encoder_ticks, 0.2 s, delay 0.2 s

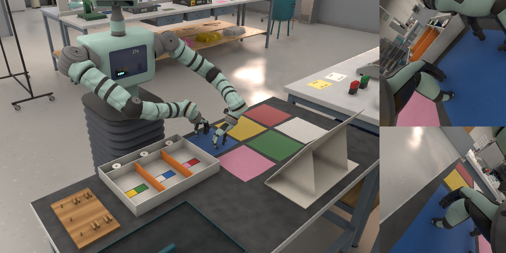R joints 66 -9 -87 64 72 -44 12, 286 258 17, 0 0 -100, 1 100 0, 35, tips 12 16 104, 18 63 105, 4 63 105. L joints 26 49 -34 84 114 -82 -52, 419 257 17, 0 0 -100, 1 100 0, 35, tips 13 -16 104, 18 -63 105, 4 -64 105. Torso joints 316. Base. Camera 1306 -686 856, -66 56 -50, 65 76 0
2796,1940,1054,2772,2869,1547,2189,35,12,16,104,18,63,105,4,63,105,2349,2606,1666,3006,3344,1113,1452,35,13,-16,104,18,-63,105,4,-64,105,316,0,0,2048

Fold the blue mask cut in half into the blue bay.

2795,1939,1052,2770,2865,1548,2189,35,13,15,104,18,63,105,4,63,105,2348,2604,1666,3003,3342,1114,1450,35,13,-15,104,18,-64,105,4,-64,105,316,0,0,2048
